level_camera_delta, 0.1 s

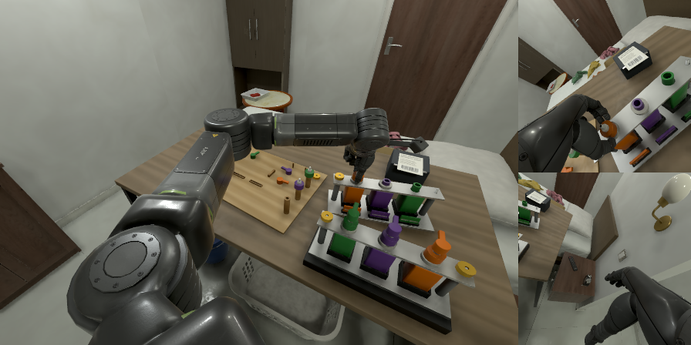R 483 207 -149, 0 100 0, 81 0 59, 96, tips 15 -12 123, 21 106 124, 4 106 125, -13 107 122, -28 104 102. L 286 417 505, 0 100 -1, -41 0 -91, 33, tips 15 -23 125, 24 -70 126, 7 -71 126, -10 -40 66, -21 -39 59. Base. Head 54 37. Camera 1398, -2 62 78, 100 3 0

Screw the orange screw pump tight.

R501500500t500500500 L501500500500443500497t500498500i500503500m500502500r500500500l500500500 B500500500
